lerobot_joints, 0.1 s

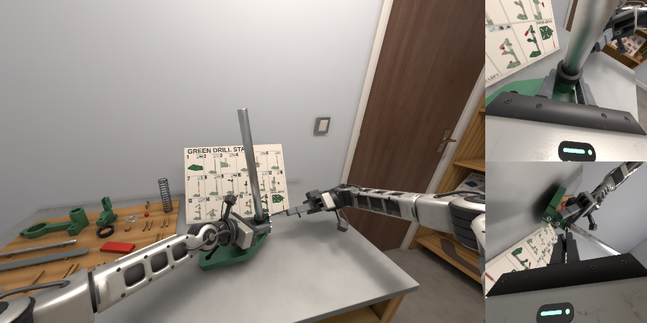R joints 67 78 -90 69 -3 81 113, 440 -377 109, 27 95 -17, -65 31 70, 4. L joints 71 -6 -92 64 -76 13 -28, 471 -285 73, 18 -93 -33, -97 -21 8, 37. Torso joints 355. Base. Head -27 21. Camera 124 -42 448, 83 -42 -35, -45 -89 0
{"right_j1.pos": 66.9, "right_j2.pos": 77.8, "right_j3.pos": -90.2, "right_j4.pos": 68.7, "right_j5.pos": -3.0, "right_j6.pos": 80.9, "right_j7.pos": 113.2, "right_grip.pos": 4, "left_j1.pos": 70.8, "left_j2.pos": -6.0, "left_j3.pos": -92.3, "left_j4.pos": 64.3, "left_j5.pos": -75.8, "left_j6.pos": 13.2, "left_j7.pos": -28.4, "left_grip.pos": 33, "t1.pos": 355.2, "forward.pos": 0.0, "left.pos": 0.0, "turn_left.pos": 0.0, "pan.pos": -26.9, "tilt.pos": 20.7}

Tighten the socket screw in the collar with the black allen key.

{"right_j1.pos": 68.0, "right_j2.pos": 78.5, "right_j3.pos": -91.4, "right_j4.pos": 69.8, "right_j5.pos": -2.6, "right_j6.pos": 80.4, "right_j7.pos": 133.1, "right_grip.pos": 0, "left_j1.pos": 70.7, "left_j2.pos": -5.7, "left_j3.pos": -92.0, "left_j4.pos": 64.8, "left_j5.pos": -75.7, "left_j6.pos": 13.1, "left_j7.pos": -28.8, "left_grip.pos": 0, "t1.pos": 355.5, "forward.pos": 0.0, "left.pos": 0.0, "turn_left.pos": 0.0, "pan.pos": -26.9, "tilt.pos": 20.7}
